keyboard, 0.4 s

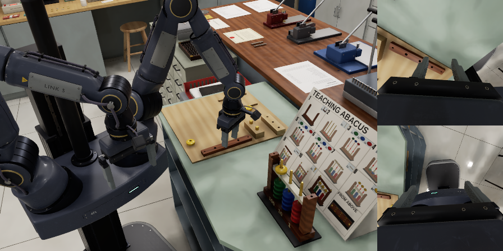R -191 573 643, 0 100 0, -77 0 -63, 110. L 83 756 989, -8 99 6, -63 0 -77, 52. Base. Camera 1613, -5 57 82, 100 9 0

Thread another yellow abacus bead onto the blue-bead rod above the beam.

L> a66 f30 w66 i1 q10 j2
